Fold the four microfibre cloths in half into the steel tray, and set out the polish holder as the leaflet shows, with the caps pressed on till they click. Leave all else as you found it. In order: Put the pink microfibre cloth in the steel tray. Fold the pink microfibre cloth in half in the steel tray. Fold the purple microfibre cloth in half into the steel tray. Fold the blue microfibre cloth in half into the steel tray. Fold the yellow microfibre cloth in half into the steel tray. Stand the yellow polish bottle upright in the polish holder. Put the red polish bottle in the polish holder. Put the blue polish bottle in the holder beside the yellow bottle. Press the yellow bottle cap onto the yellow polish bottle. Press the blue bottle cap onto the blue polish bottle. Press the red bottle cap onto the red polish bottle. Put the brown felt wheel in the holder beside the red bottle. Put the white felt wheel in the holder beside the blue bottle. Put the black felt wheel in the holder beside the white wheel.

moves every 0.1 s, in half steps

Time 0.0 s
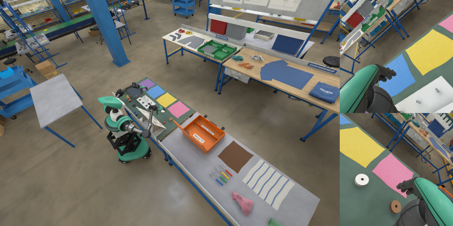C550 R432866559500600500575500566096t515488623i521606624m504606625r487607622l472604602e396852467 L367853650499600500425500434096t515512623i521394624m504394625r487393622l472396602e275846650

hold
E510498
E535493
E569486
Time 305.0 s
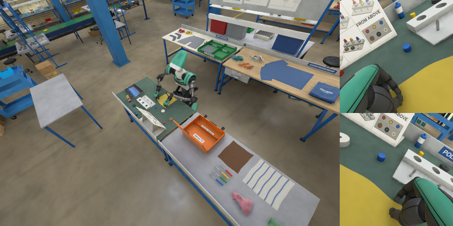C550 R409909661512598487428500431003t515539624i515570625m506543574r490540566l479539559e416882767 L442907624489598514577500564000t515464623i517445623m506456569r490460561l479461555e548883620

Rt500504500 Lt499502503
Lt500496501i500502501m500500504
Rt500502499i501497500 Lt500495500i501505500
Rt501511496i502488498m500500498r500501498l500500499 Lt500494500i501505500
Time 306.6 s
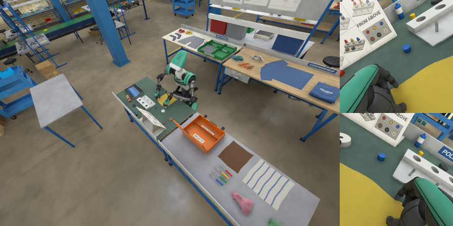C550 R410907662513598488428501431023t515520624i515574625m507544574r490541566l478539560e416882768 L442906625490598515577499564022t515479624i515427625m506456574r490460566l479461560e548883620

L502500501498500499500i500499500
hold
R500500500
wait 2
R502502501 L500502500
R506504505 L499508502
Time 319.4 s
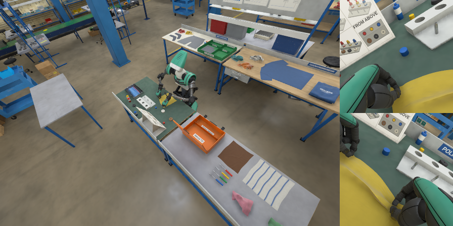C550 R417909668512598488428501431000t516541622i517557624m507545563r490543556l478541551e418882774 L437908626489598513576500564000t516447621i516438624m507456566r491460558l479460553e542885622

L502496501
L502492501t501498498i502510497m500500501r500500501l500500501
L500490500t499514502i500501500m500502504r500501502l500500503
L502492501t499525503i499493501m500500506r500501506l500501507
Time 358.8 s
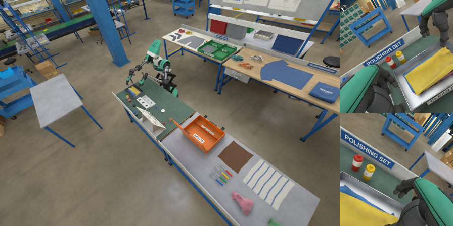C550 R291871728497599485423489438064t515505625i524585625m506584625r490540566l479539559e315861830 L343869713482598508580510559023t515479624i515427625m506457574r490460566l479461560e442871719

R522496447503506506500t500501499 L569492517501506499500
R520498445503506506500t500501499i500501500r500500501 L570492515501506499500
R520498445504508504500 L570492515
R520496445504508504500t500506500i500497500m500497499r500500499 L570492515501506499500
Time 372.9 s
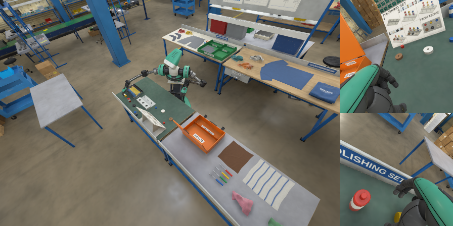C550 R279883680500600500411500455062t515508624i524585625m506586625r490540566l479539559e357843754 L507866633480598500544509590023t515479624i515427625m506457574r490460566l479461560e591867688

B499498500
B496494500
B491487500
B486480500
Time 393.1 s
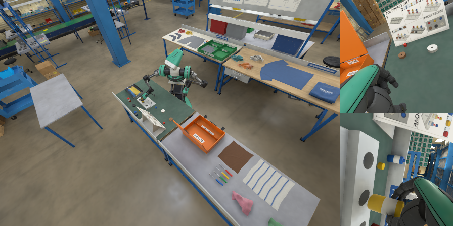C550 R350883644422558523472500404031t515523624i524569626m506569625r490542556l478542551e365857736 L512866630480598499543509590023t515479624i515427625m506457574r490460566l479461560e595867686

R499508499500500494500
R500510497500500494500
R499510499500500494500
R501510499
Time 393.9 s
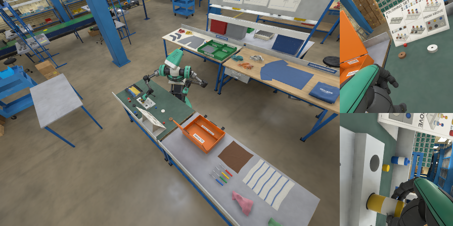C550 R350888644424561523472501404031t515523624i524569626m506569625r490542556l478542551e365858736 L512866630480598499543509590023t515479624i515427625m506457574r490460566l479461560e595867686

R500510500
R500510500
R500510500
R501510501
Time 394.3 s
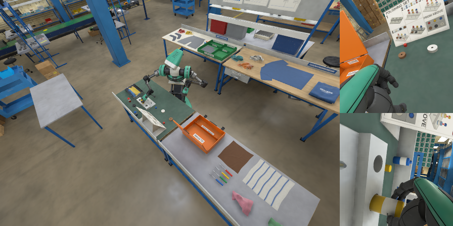C550 R350890644424561523472501404031t514523624i524569626m506569625r490543555l478542551e365858736 L512866630480598499543509590023t515479624i515427625m506457574r490460566l479461560e595867686

R501510501
R500512500
R500512500
R500510500
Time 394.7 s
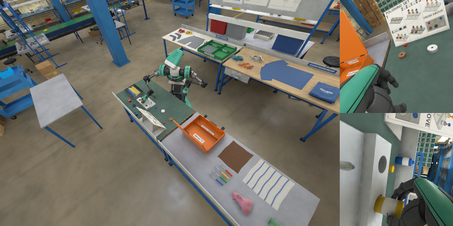C550 R350893644424561523472501404031t514523624i524569626m506569625r490543555l478542551e365859736 L512866630480598499543509590023t515479624i515427625m506457574r490460566l479461560e595867686

R500508500
R501510501
R501510501
Rt502518496
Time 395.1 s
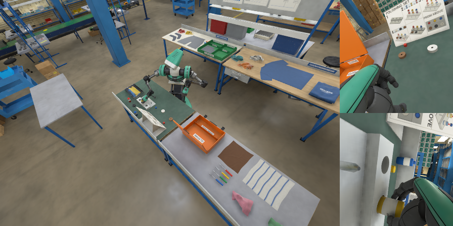C550 R350895644424561523472501404031t514522624i524569626m506569625r490543555l478542551e366860736 L512866630480598499543509590023t515479624i515427625m506457574r490460566l479461560e595867686

R500498500
hold
hold
hold
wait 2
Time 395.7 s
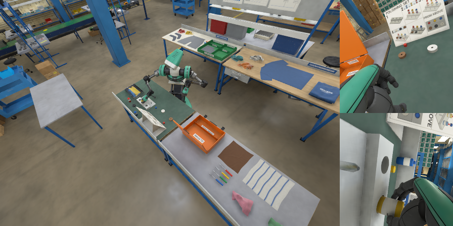C550 R350894644424561523472501404032t515522624i524569626m506569625r490543555l478542551e366860736 L512866630480598499543509590023t515479624i515427625m506457574r490460566l479461560e595867686

Rt501509498i500495499m500496499
Rt499500500i500499500m500499500
Rt500499500i500501500m500501500
Rt500499500i500502500m500502500
Rt500499500i500503500m500503500
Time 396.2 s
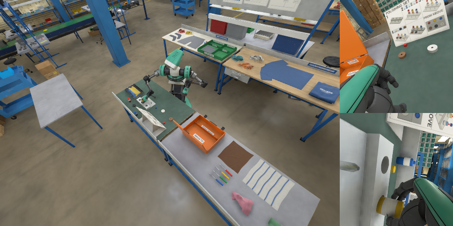C550 R350894644424561523472501404036t514520625i524571626m506571625r490543555l478542551e366860736 L512866630480598499543509590023t515479624i515427625m506457574r490460566l479461560e595867686

Rt500498500i500503500m500503500
Rt500493500i500509500m500508500r500499504l500499503
Rt501489500i500512500m500512500
Rt501491500r500498507l501498506
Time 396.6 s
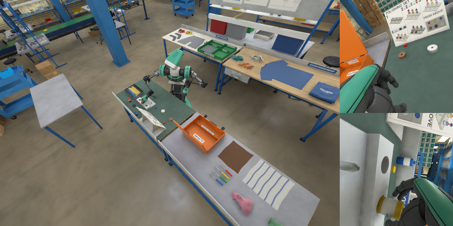C550 R350894644424561523472501404055t515512625i524581626m506581625r490542559l478541553e366860736 L512866630480598499543509590023t515479624i515427625m506457574r490460566l479461560e595867686

Rm500506500r500499504l500499503
Rt500499500l500500503
Rr500500502l500500502
Rr500499503
Rr500500502
Rr500500502l500500501
hold
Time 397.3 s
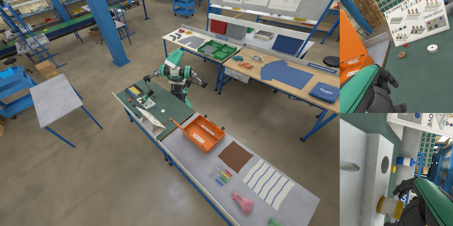C550 R350894644424561523472501404060t515509625i524584626m506584625r490540566l478540559e366860736 L512866630480598499543509590023t515479624i515427625m506457574r490460566l479461560e595867686

hold
R506494500l501499501
R511488497
R520476493
R527468492
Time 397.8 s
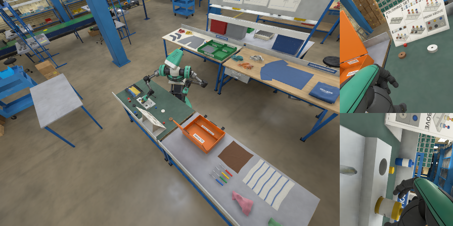C550 R352892643424561523472501404060t515509625i524584626m506584625r490540566l479539559e366860735 L512866630480598499543509590023t515479624i515427625m506457574r490460566l479461560e595867686

R525464493
R518464495
R508462497498504496500
R501460501495508490500
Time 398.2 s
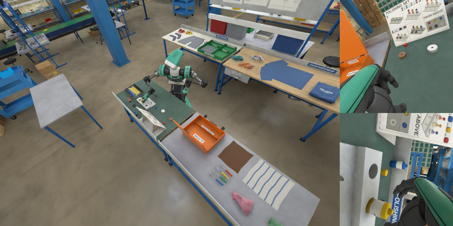C550 R356884642425562523471501404060t515509625i524584626m506584625r490540566l479539559e367860731 L512866630480598499543509590023t515479624i515427625m506457574r490460566l479461560e595867686

R493460505494510486500
R488458508492512485500
R484458512492514485500
R481460515492514485500
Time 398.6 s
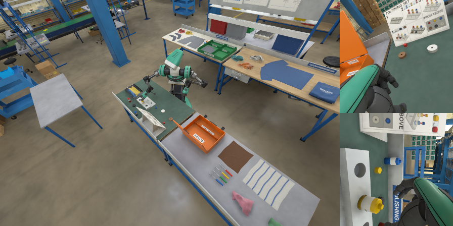C550 R355876643434571526463500407060t515509625i524584626m506584625r490540566l479539559e366857731 L512866630480598499543509590023t515479624i515427625m506457574r490460566l479461560e595867686

R478464515492512482500
R478470515492512482500
R477476517492514485500
R475482518491514486500
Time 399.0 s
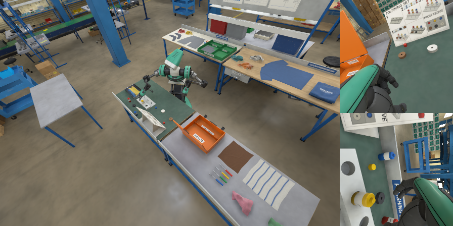C550 R350870647447580527454500411060t515509625i524584626m506584625r490540566l479539559e365854733 L512866630480598499543509590023t515479624i515427625m506457574r490460566l479461560e595867686

R474488517491512486500
R473492518491512486500
R467494519490512488500e491482527
R464494519488512486500
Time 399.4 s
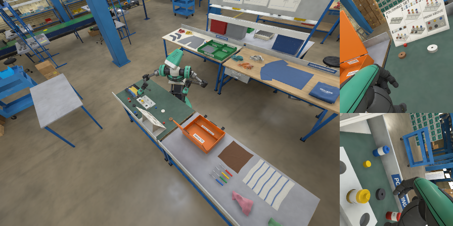C550 R344868650457587526446498416060t515509625i524584626m506584625r490540566l479539559e363852738 L512866630480598500543509590023t515479624i515427625m506457574r490460566l479461560e595867686

R460494520488512486500
R457494520490512488500
R454494520490514488500
R454494520490512488500
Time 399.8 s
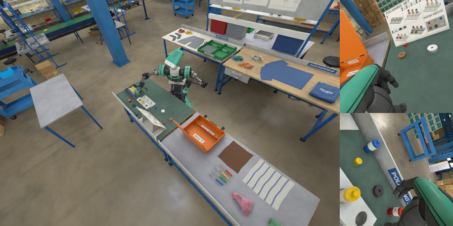C550 R336867654468592522438497421060t515509625i524584626m506584625r490540566l479539559e361848744 L512866630480598500543509590023t515479624i515427625m506457574r490460566l479461560e595867686

R451496521490512488500
R450496519490512488500
R450496519490512488500
R451496518490512488500
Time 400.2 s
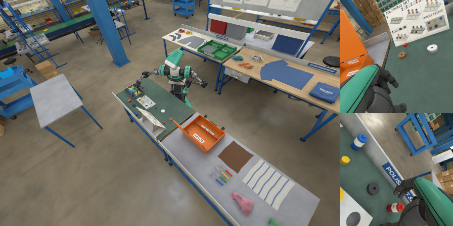C550 R325867658479596517431498427060t515509625i524584626m506584625r490540566l479539559e361845749 L512866630480598499543509590023t515479624i515427625m506457574r490460566l479461560e595867686

R451498518490512488500
R453498516488512486500
R454498515490512488500
R455498513490512491500
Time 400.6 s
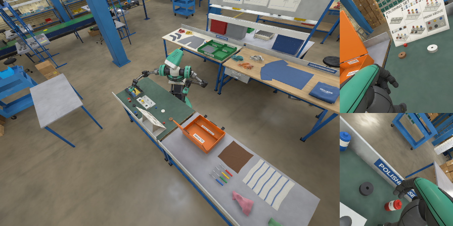C550 R315866661490599510425500434060t515509625i524584626m506584625r490540566l479539559e361843751 L512866630480598499543509590023t515479624i515427625m506457574r490460566l479461560e595867686

R457500512493510493500
R458502510494506495500
R458506508496506496500
R458510508496506499500
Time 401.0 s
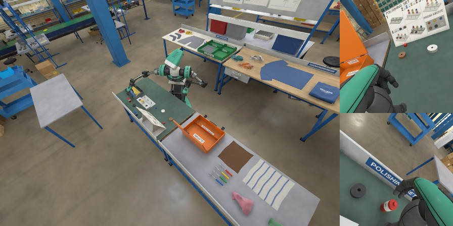C550 R306867663496600506421500439060t515509625i524584626m506584625r490540566l479539559e361844750 L512866630480598499543509590023t515479624i515427625m506457574r490460566l479461560e595867686

R458512505496504499500
R456512506496504499500
R458514505496506499500
R456516503496506499500
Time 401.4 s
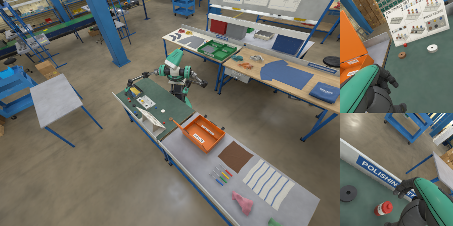C550 R297870664498600503419500442060t515509625i524584626m506584625r490540566l479539559e361846746 L512866630480598499543509590023t515479624i515427625m506457574r490460566l479461560e595867686

R458516502496506496500
R462514500
R472512501497504500500
R483508501
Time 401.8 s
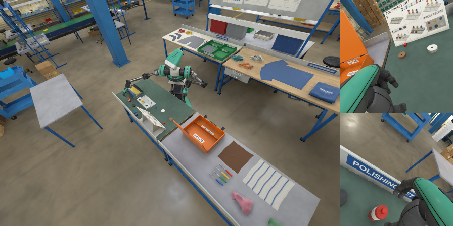C550 R289873664500600501417500444060t515509625i524584626m506584625r490540566l479539559e362848741 L512866629480598499543509590023t515479624i515427625m506457574r490460566l479461560e595867686

R492502500
R497500500500500500500
hold
hold
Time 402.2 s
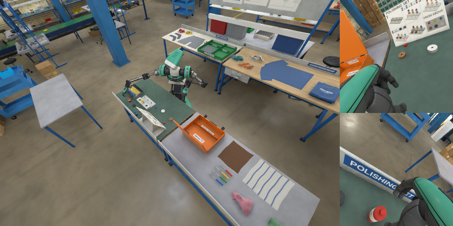C550 R288874665500600500417500445060t515509625i524584626m506584625r490540566l479539559e362848740 L512866630480598499543509590023t515479624i515427625m506457574r490460566l479461560e595867686

R500502500
R500508500
R501518501
R501524501
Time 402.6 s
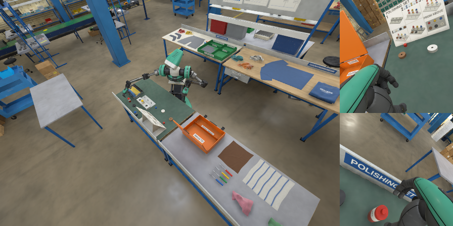C550 R288877665500600500417500445060t515509625i524584626m506584625r490540566l479539559e362848740 L512866630480598499543509590023t515479624i515427625m506457574r490460566l479461560e595867686

R500526503
R499528501499500499500t500502500i500498500m500497500
R500528500i500499500m500498500
R500528500t500508499i499496499m500496499r500500498l500500499
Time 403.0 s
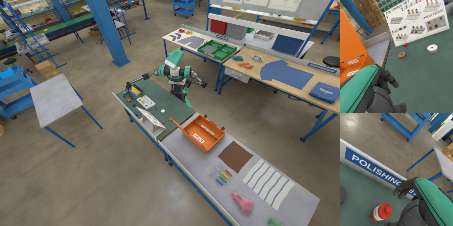C550 R288883665500600500417500445057t515511625i524583626m506582625r490540566l479539559e362850742 L512866630480598499543509590023t515479624i515427625m506457574r490460566l479461560e595867686

R500528500t500499500i500500499m500499500r499500500l500500501e500502508
R500530500t500506500i500496500m500496500r500500499l500500499
R501530501t500498500i500500501m500500501r500500501l500500501
R501528501m500501500
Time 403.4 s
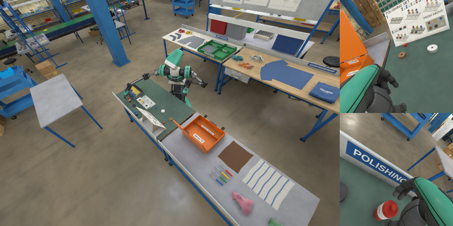C550 R288889665500600500417500445051t515514624i524580626m506580626r490540566l479539559e362851743 L512866630480598499543509590023t515479624i515427625m506457574r490460566l479461560e595867686

R500526500t500498500i500501500
R500526500
R500520500
R500512500
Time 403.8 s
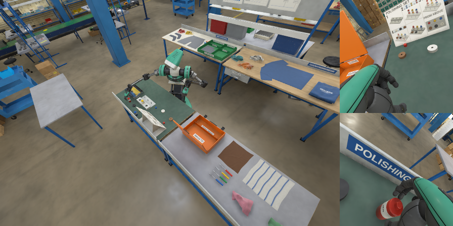C550 R288894665500600500417500445054t515512624i524581625m506582625r490540566l479539560e362853743 L512866630480598499543509590023t515479624i515427625m506457574r490460566l479461560e595867686

hold
hold
hold
Rt500505500i500495500m500495500
hold
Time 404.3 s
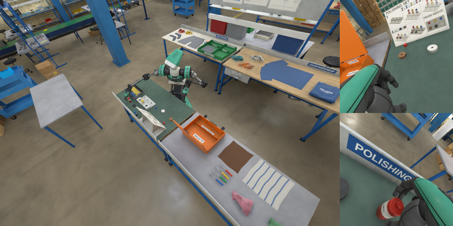C550 R288895665500600500417500445049t515515625i524578626m506579625r490540566l479539560e363853743 L512866630480598499543509590023t515479624i515427625m506457574r490460566l479461560e595867686

Rt500505500i500495500m500495500
Rt500504500i500495500m500495500
Rt500504500i500495500m500495500
Rt500504500i500495500m500495500
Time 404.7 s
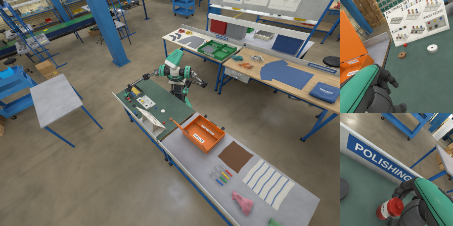C550 R288895665500600500417500445038t515520625i524572626m506573625r490540566l479539560e363853743 L512866630480598499543509590023t515479624i515427625m506457574r490460566l479461560e595867686

Rt500504500i500495500m500495500
Rt500505500i500494500m500495500
Rt500500499i500499500m500495500
Rt500505499i500498499m500499499l500500499
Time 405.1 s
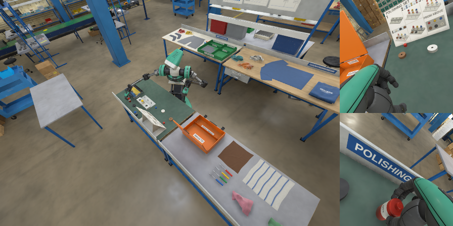C550 R288895665500600500417500445034t515520625i524569626m506569626r490540566l479539560e363853743 L512866630480598499543509590023t515479624i515427625m506457574r490460566l479461560e595867686

Rt501512497i499495498m500497498r500500498l500500498
Rt501517496i499493498m500495497r500500497l501500497
R500500500t501513498i499494499m500495499r500500497
Rm500495499r500500497l501501497
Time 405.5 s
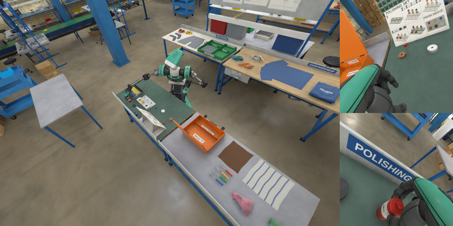C550 R288895665500600500417500445031t515523624i524569625m506569625r490540563l479539557e363853743 L512866630480598499543509590023t515479624i515427625m506457574r490460566l479461560e595867686

Rt501512498i499493499r500500497
Rm500494498r500500497l500500498
Rt501513497r500500497l500500498
Ri499493498l500500498
Rr500501497l500501498
R500496500t501514497i499492498l500501498
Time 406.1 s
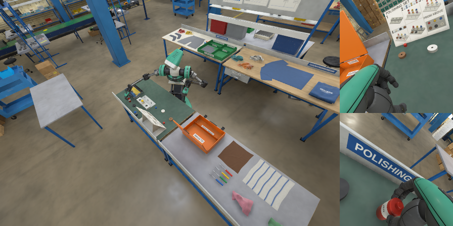C550 R288895665500600500417500445031t515523624i524569625m507569625r490540559l479540553e363853743 L512866630480598499543509590023t515479624i515427625m506457574r490460566l479461560e595867686

R500488500
R501474501t501515497m499494498r499501499l500501499
R501458501m499493498l500501499
R503452500
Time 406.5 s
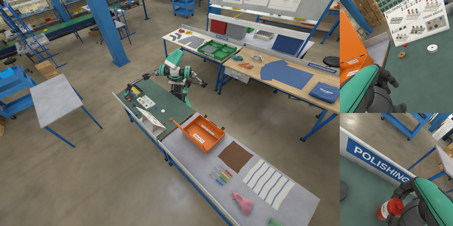C550 R288890665500600500417500445031t515523624i524569625m506569625r490541557l478541551e362852743 L512866630480598499543509590023t515479624i515427625m506457574r490460566l479461560e595867686

R506458497501498501500t502516496i499491498r500501499
R511466494501496501500
R516472488500494500500r500502499
R523474483500494500500
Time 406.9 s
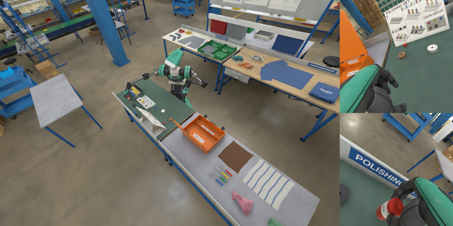C550 R290882663500600500418500443031t515523624i524569625m506569625r490543556l478542551e362850743 L512866630480598499543509590023t515479624i515427625m506457574r490460566l479461560e595867686

R530476476500494500500
R537478471500494500500
R541480467499494499500
R542482466500492500500
